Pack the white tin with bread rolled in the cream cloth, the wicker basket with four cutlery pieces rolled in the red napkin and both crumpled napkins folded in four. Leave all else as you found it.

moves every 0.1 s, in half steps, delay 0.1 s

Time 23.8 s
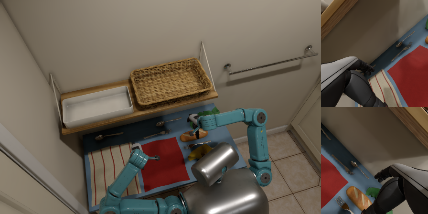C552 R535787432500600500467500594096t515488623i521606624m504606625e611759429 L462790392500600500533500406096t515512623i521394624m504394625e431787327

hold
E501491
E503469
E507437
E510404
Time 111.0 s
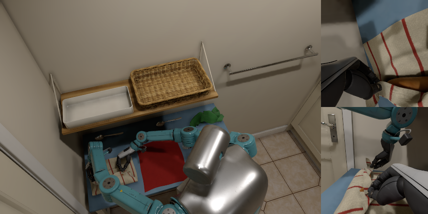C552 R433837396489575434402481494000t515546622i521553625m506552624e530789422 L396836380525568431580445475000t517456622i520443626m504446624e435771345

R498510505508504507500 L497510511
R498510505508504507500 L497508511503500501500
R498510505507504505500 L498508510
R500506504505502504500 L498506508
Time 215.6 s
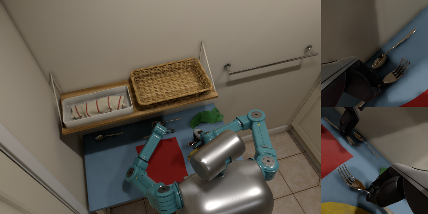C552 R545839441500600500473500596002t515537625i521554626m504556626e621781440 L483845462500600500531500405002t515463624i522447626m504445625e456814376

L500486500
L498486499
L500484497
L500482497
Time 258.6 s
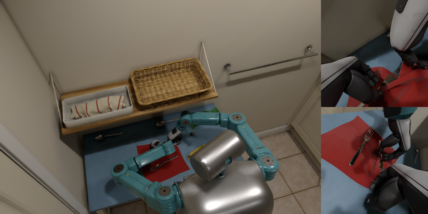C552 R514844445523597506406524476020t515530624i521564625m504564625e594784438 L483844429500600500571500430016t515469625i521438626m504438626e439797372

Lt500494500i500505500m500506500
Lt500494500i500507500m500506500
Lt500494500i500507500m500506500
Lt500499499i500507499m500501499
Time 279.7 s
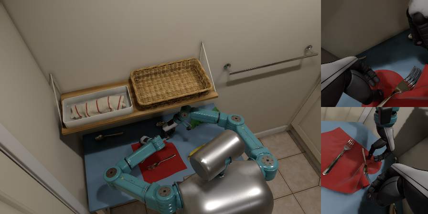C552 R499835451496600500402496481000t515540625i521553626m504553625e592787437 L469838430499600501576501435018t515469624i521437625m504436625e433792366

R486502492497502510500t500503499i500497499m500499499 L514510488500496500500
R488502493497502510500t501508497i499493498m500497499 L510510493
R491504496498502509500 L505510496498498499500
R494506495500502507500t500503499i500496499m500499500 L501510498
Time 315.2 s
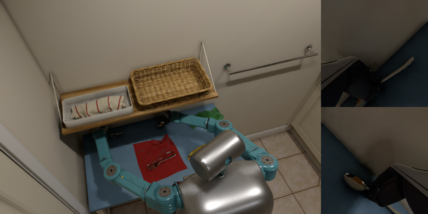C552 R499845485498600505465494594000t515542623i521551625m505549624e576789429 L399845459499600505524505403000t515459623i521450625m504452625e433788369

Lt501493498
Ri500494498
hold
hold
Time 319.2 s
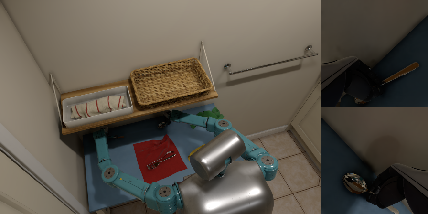C552 R500845483500600500465500594007t515536624i521558626m504558625e575787429 L400845455500600500525500403007t515464624i521442625m504442625e431788365

Rm500507500 Li500493500m500493500
hold
hold
hold
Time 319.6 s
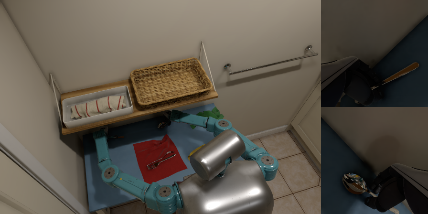C552 R500845483500600500465500594021t515529624i521565626m504565625e575787429 L400845455500600500525500403020t515471624i521436625m504435625e431788365

Rt500498500i500502500m500502500 Lt501503500i500497500m500497500
Rt500495500i500505500m500505500 Lt500506500i500495500m500495500
Li500495500
Lt500503500
hold
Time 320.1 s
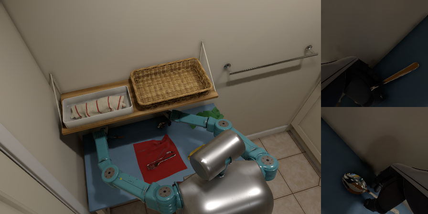C552 R500845483500600500465500594031t515524624i521570626m504570625e575787429 L400845455500600500525500403031t515476624i521430625m504430625e431788365

hold
Rt500498500i500502500m500502500 Lt500503500i500497500m500496500
Rt500496500i500503500m500504500
R498498499i500503500 L498498499
hold
Rt500498500i500502500m500502500 Lt500503500i500497500m500498500
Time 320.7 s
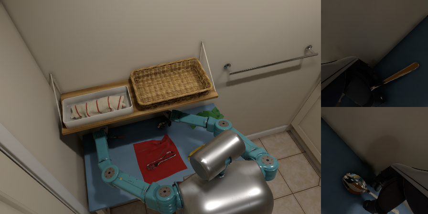C552 R500845483500600500465500594037t515521624i521573626m504573626e575787429 L400845455500600500525500403037t515479624i521427625m504427625e431788365

Rt500497500i500503500m500503500 Lm500497500
R500498500t501498500i500502500m500502500 L499498502t501503500
R498496499t501496500i500503500m501503500 L497496500t501503500i500497500m500497500
R498496499t500498500 L498496499t500503500
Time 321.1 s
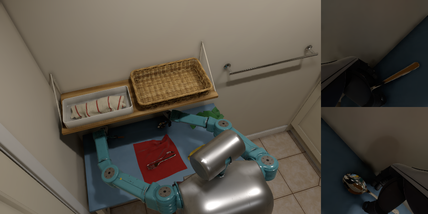C552 R500844483500600500465500594042t515518624i521575626m504576626e575787429 L400844455500600500525500403043t515482624i521424625m504424625e431787365

R498496499t500497500i500503500m500503500 L498496499t500503500i500497500m500497500
R497496500 L498496499t500503500
R497496500t500497500i500503500m500502500 L497496500i500498500m500498500
R498496499 L497496500
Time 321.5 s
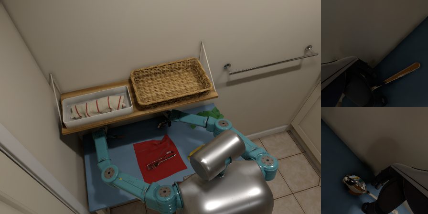C552 R499843483500600500465500594048t515515624i521579626m504579626e574787429 L399844455500600500525500403049t515485624i521421625m504421625e431787365

R498498499
L500498500
hold
hold
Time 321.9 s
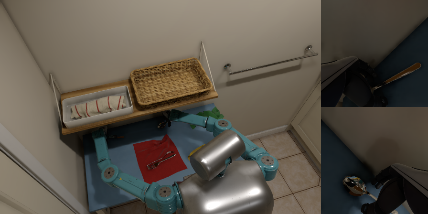C552 R499843483500600500465500594051t515514624i521580626m504580626e574787429 L399843455500600500525500403051t515486624i521420625m504420625e431787365

hold
R500500500502498501500 L498500499501502498500
R498498499502496501500 L496498499504504501500
R497496498504494501500 L494496501506504502500
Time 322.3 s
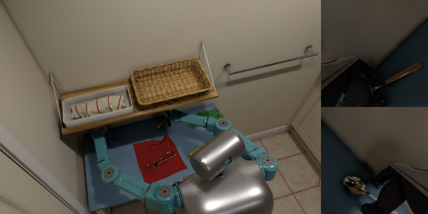C552 R499843483500600501464499593051t515514624i521580626m504580626e575787429 L399843455500600501523501403051t515486624i521420625m504420625e431787365

R494496495504494501500 L493496500507504500500
R494496495503494502500 L491496498507504500500
R494498495505492504500 L488496499507504500500
R492498494506492502500 L490496500507504500500
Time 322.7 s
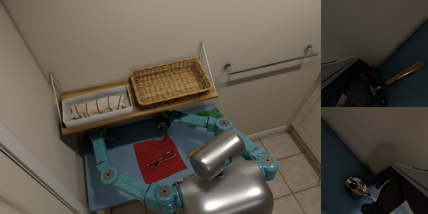C552 R497842482498600504459496591051t515514624i521580626m504580626e576787430 L397842455499600506521506402051t515486624i521420625m504420625e430788363

R490498493504494501500 L490498500506504502500
R489498492503494502500 L487500500506504502500
R489498494 L487500500
R491500496502496501500 L490500500503502500500
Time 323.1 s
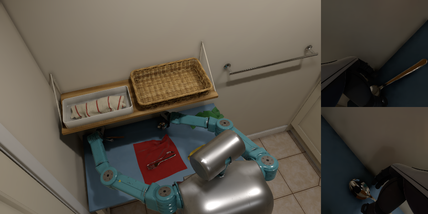C552 R495842480497600506456493589051t515514624i521580626m504580626e577788430 L394842455499599510518510402051t515486624i521420625m504420625e430788363

R489500494502496501500 L488500499504502501500
R490500493502496501500 L490500497
R489500494 L488500499502502501500
R489500494502498501500 L488500499502502501500
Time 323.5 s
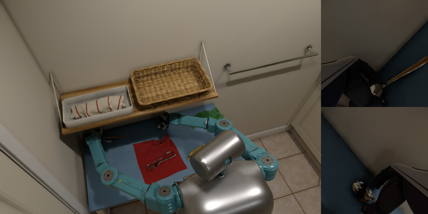C552 R493842479496600507453492588051t515514624i521580626m504580626e575788430 L392842455498599513517513402051t515486624i521420625m504420625e431789364

R491500496502498501500 L490500500
R490500493502496501500 L490500500503502500500
R490500493 L490500500
R490500493502498501500 L488502499502502501500
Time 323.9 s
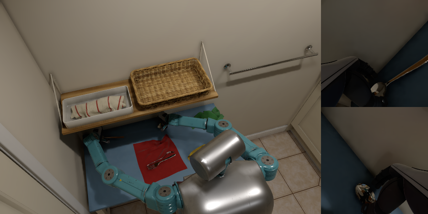C552 R491842478495600508452490587051t515514624i521580626m504580626e575788429 L390842455499599514515514402051t515486624i521420625m504420625e432789366

R491500496502498501500 L490500500
R494502498 L494502501
R498504499i500499500
R500506500 L500504500
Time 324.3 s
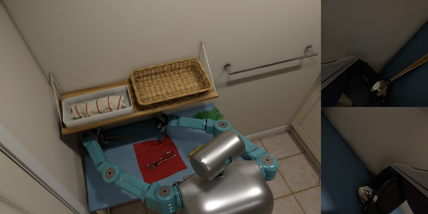C552 R490842477495599509451490586051t515514624i521580626m504580626e574788428 L389842455498599515515515402051t515486624i521420625m504420625e433789367

R502506501 L500506500
R502508501 L500508500
R500508500t500501500 L500508500m500501500
R500508500 L500506500
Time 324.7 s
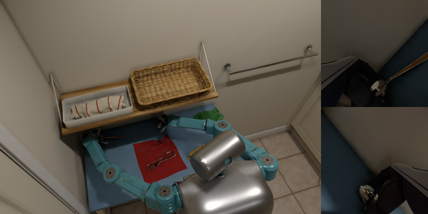C552 R490844477495599509451489586051t515514624i521580626m504580626e574789428 L389843455498599515515515402051t515486624i521420625m504420625e433789368

R500506500 L500506500
hold
hold
Rt500502500i500497500m500497500 Lt500498500i500502500m500502500
Rt500508500i500492500m500492500 Lt500492500i500508500m500508500
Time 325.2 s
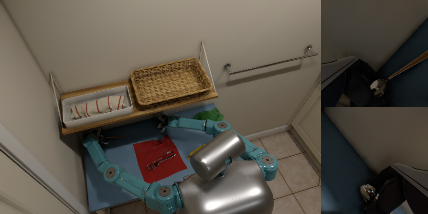C552 R490844477495599509451490586050t515514624i521579626m504580626e573789428 L389844455498599515515515402050t515486624i521420625m504421625e433789368

Rt500512500i500487500m500487500 Lt500488500i500512500m500512500
Rt500511500i500494500m500494500 Lt500489500i500511500
Rt500499500i500495500m500494500 Lt500498500i500501500m500500499
Rt500503499i500495499m500497499 Lt501492499i499504499m500503499
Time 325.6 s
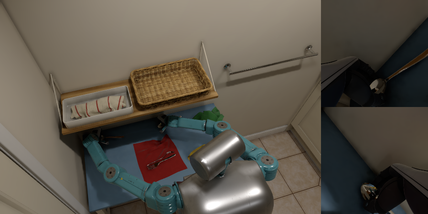C552 R490844477495599509451490586030t515525624i521569626m504569626e573789428 L389844455498599514515515402028t515475624i521432625m504432625e433789368

Rt501508498i500491498m500495498 Lt501488497i499507498m501505499
Rt501513497i500490497m500496498
Rt501510498m500496499 Lt499505501i500499501m500500501
Rm500498500 Lt499504501i500498501m500499500
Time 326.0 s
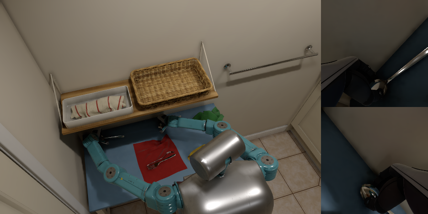C552 R490844477495599509451490586015t516532622i521560624m504564624e574790428 L389844455498599515515515402013t516465622i521438624m505436624e433789368

Rt500502500i500499500 Lt500498500i500501500m500501500
Rt499498501i500502501m500501501 Lt500503502i501498501m500499501
Ri500504501 L500500500t500505502m500499501
Rt499493502i500508502m500504501 Li500498501
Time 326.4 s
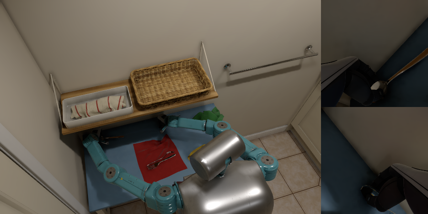C552 R490844477495599509451490586012t516534623i521559624m504563624e574789428 L389844455498599515515515402019t515468624i521435625m504434625e433789368

Lt500505501
Rt500495501 L500500500
Rt500497501 Lt499505501
hold
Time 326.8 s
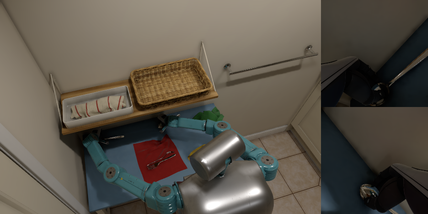C552 R490844477495599509451490586023t515528624i521566625m504566625e574789428 L389844455498599514515515402023t515472625i521434626m504434625e433789368

hold
Lt500503500
hold
hold
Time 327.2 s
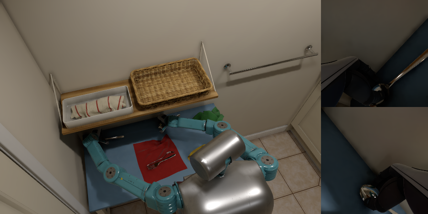C552 R490844477495599509451490586024t515527625i521566625m504567625e574789428 L389844455498599514515515402024t515473625i521434626m504434625e433789368

hold
Rt500501500i500499500m500499500 L500502500498498499500t500501500
R500500500498498499500t500502500i500497500m500497500 L500502497496498499500t500500499i500502500m500501500
R500500500497498498500t500505499m500499500 L500502497493498500500t500495499i500504499m500502499
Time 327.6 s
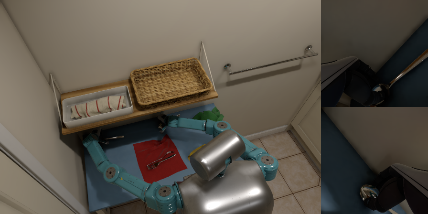C552 R490844477495599509451490586023t515528625i521566625m504566625e573789428 L389844455498599514515514402024t515473624i521434626m504434625e433789368

R500498500497498498500t501509498i500495499m500498499 L501502498491496498500t500493499i500505499m500503499
R498498499497498498500t501513497i500493498m500497499 L501500498491496498500m500502499
R500498500497496498500t501512497i500493498m500496499 L502500497491496498500
R500500500497498498500 L501500496493496500500t500496499i500503499m500502500
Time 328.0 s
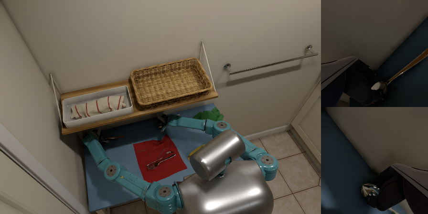C552 R490844477496600506449493586009t516537623i521560624m504563624e572789428 L389844454499600507518507402014t515467623i521439625m504436624e434787371

R500500500497498498500t500505498i500496499m500497499 L501500498493496500500t500496499i500503499
Rt500503499m500498500 Lt501495499i500504499m500502500
Rt500502500 L500502500m500502499
Rt500501500i499498499 Lt500499500m500501500
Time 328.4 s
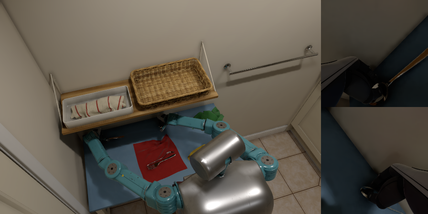C552 R490844477498600504448495585002t516542622i521557624m504560624e572788427 L389844453499600503520503402008t516463622i521442624m504439624e435787372

Rt500499500i499500500 Lt500501500i500501500
Rt500498501i500501501m500500501 Lt500502501i500500501
Rt501502500i500498500m500499500 Lt500498500i500502500m500501500
Rt501509497i500494498m500497499 Lt501492498i500507498m500503499
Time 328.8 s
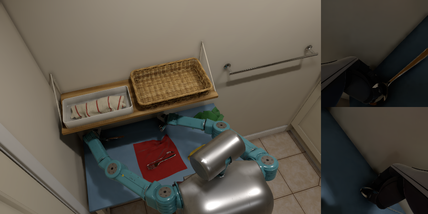C552 R490844477498600505448495585004t516540622i521558624m504560625e572788427 L389844453499600503520503402008t516463623i521441625m504439624e435787372

Rt501512496i500491497m500496498 Lt501490497i500508497m500504499
Rt501511496m500496498 Lt501488496i499510497m500505499
Li499509497m500505499
Ri499492497m500496499 Lt501492497i499509497
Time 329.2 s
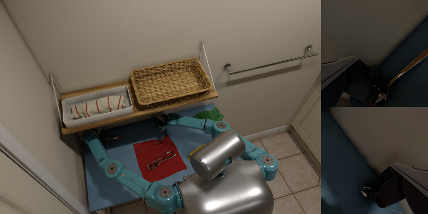C552 R490844477498600505448495585000t516543622i521556624m504558624e572788427 L389844453499600503520503402000t516457621i521444624m504442624e435787372

Li500509496m500504498
Lt501492497i500510496m500505498
hold
hold
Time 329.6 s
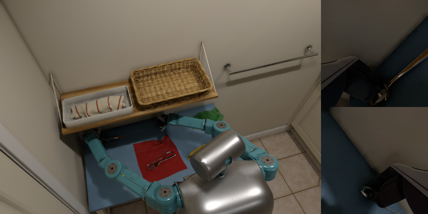C552 R490844477498600505448495585000t516543622i521556624m504557624e572788427 L389844453499600503520504402000t516456621i522445624m504443624e435786372

R500498500 L501502498
R500494500 L501500498
R500492500 L500496497
R500490500 L498494499
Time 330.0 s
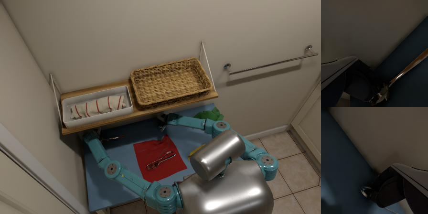C552 R490843477498600505448495585000t516543622i521556624m504557624e572788428 L389843453499600503520503402000t516457621i522446624m504444624e434787371

R498490499 L500490500
R498488499 L502488501
R500488497 L501488498
R501488498 L500488497t502490496m500503499
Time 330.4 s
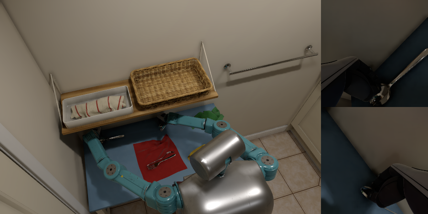C552 R490841477498600505448495585000t516543622i521556624m504557624e572787428 L389842453499600503520503402000t516457621i522446624m504445624e433786370

R501490498 L500488500
R500492500 L500490500
R500494500 L500492500
R500494500 L500494500
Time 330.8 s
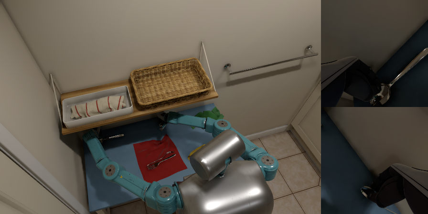C552 R490839477497600505448495585000t516543622i521556624m504557624e573786429 L389839453499600503520503402000t516457621i522446624m504445624e433785369

L500496500
R500498500
hold
hold
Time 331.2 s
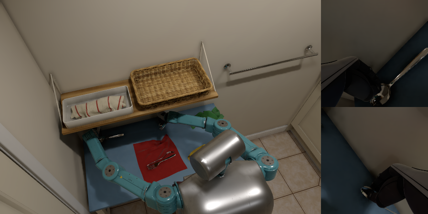C552 R490838477498600504448495585000t516543622i521556624m504557624e573786429 L389839453499600503520503402000t516457621i522446624m504445624e432785369

L501492498
L502484497498500499500
L504480498498498499500
L508480499
L509482494498498499500
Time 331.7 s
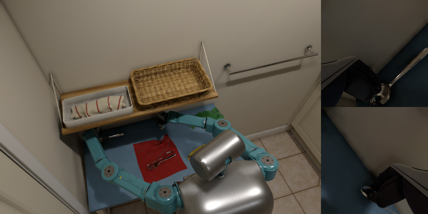C552 R490838477498600505448495585000t516543622i521556624m504557624e573786429 L390836452500600503521503402000t516457621i522446624m504445624e431784367

L512482491
L516484492497498500500
L517486490496498499500
L520486490497498498500
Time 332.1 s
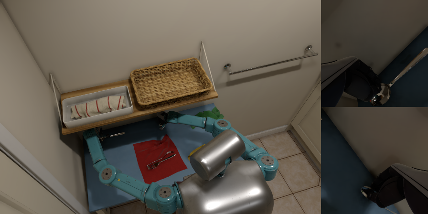C552 R490838477498600504448495585000t516543622i521556624m504557624e573786429 L393832451500600501522501402000t516457621i522446624m504445624e429783362

L521486488498498499500
L532490484496496499500
L546492479494496498500
L560492473494496498500
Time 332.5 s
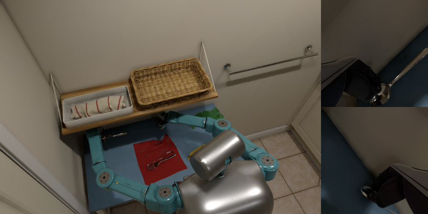C552 R490838477498600504448495585000t516543622i521556624m504557624e573786429 L398830448500600498524498403000t516457621i522446624m504445624e426782356

L573490470494496498500e484486455
L585490467492494497500
L596492462492494497500
L603494460492494497500
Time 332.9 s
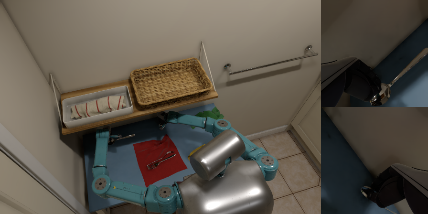C552 R490839477498600504448495585000t516543622i521556624m504557624e573786429 L415828441501600494528494404000t516457621i522446624m504445624e423780347

L602494457491494496500
L600494457491494496500
L594496458491494496500
L587500461491494496500
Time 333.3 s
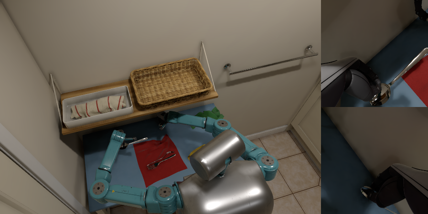C552 R490838477498600504448495585000t516543622i521556624m504557624e573786429 L436827432504599488532488406000t516457621i522446624m504445624e422779344

L583502460491492496500
L582506457491492496500
L581508456491492496500
L577510458491492496500e504502515
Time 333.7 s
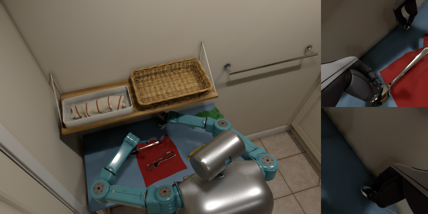C552 R490838477498600504448495585000t516543622i521556624m504557624e573786429 L453827422507598483537481409000t516457621i522446624m504445624e422780345

L570510460492492497500
L562510464494492495500
L554512468494494495500
L541510476495496496500
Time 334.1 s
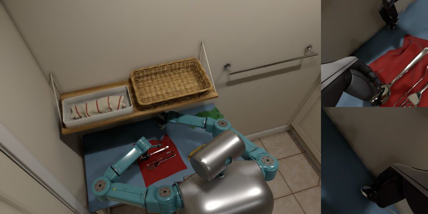C552 R490838477498600504448495585000t516543622i521556624m504557624e573786428 L468830414511597479542476412000t516457621i522446624m504445624e424782348

L532510481497496498500
L521510488
L512510494
L507510498
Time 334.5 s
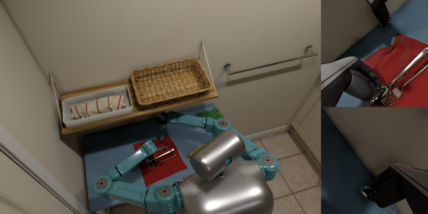C552 R490838477498600504448495585000t516543622i521556624m504557624e573786428 L474832411512597477544474414000t516457621i522446624m504445624e424784350

L507510498
L505508496
L504508498
L503510500
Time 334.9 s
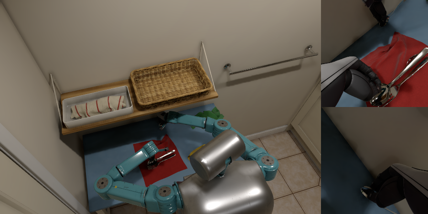C552 R490838477498600504448495585000t516543622i521556624m504557624e573786428 L475834410512597477543474414000t516457621i522446624m504445624e425785351

L503510500
L501510498
L501508498
L500504500
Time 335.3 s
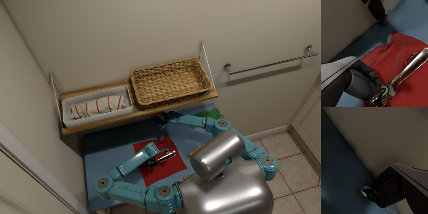C552 R490838477498600504448495585000t516543622i521556624m504557624e573786428 L476836410512597477543474414000t516457621i522446624m504445624e425786351

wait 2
L500500500
hold
L500502500499500502500
L500506500499502502500
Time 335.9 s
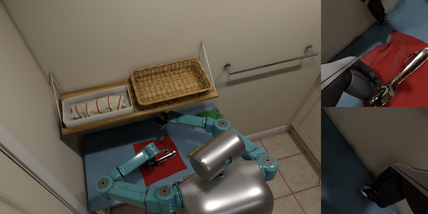C552 R490838477498600505448495585000t516543622i521556624m504557624e573786428 L475836410512597477543474414000t516457621i522446624m504445624e425786351

L497510500
Rt500511496m500496498 L498512499500502500500
L498512499
L498512499
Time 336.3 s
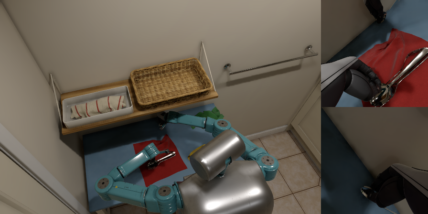C552 R490838477498600504448495585000t515543622i521556624m504557624e573786428 L475839410511597476542474413000t516457621i522446624m504445624e425787350

L497512500
L500510500500502500500
L500510500
L500508500
